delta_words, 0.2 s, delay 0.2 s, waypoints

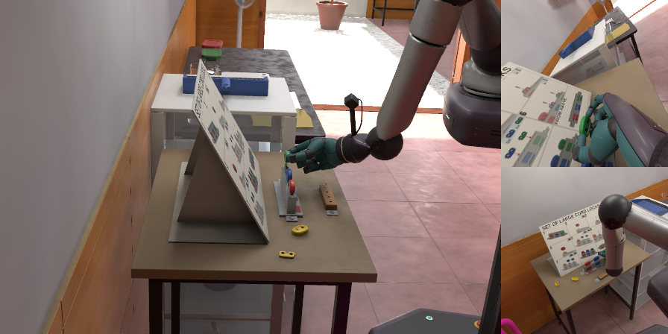R 99 516 1374, -94 32 -11, -3 23 97, 21, tips 17 21 107, 17 71 107, 6 44 67, -10 42 60, -22 41 54. Base. Camera 1373, 2 37 93, 100 -4 0

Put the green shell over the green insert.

R right 1 down 13 tipaway 0 close 4t500502500i500497500m500500500l500500500 B500500500
